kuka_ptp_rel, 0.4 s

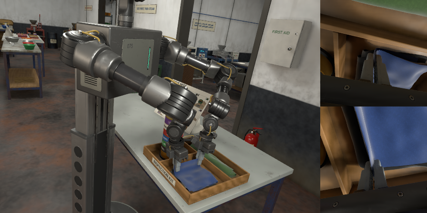R joints 75 -9 -121 96 -57 -25 128, 366 50 45, 10 13 -99, 90 -44 3, 5. L joints 76 28 -118 103 -50 -14 44, 426 172 43, -4 -16 -99, 90 -44 4, 4. Torso joints 859. Base. Camera 705 -784 654, -46 82 -34, 85 52 12

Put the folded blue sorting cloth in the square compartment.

R: PTP_REL {A1 -0.30, A2 0.04, A3 -0.05, A4 0.45, A5 0.23, A6 -0.86, A7 0.27}
R: GRIP(22.1)
L: PTP_REL {A1 -0.09, A2 0.24, A3 -0.01, A4 0.38, A5 0.04, A6 -0.25, A7 0.01}
L: GRIP(22.3)
